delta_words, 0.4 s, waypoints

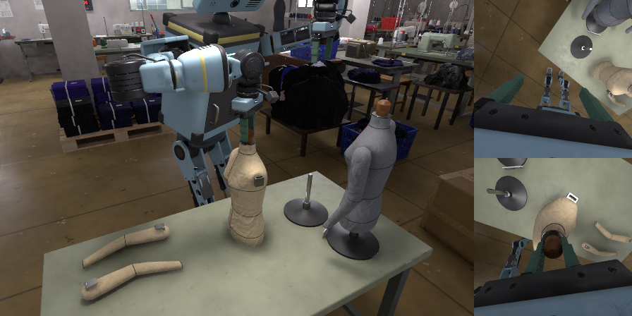R 31 360 828, 1 100 0, -47 0 -88, 32. L 311 190 1152, 0 100 0, -60 0 -80, 110. Base. Camera 733, 0 47 88, 100 0 0

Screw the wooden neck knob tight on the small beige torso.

R down 3 tipaway 1 cw 55 close 31 L right 0 B500500500
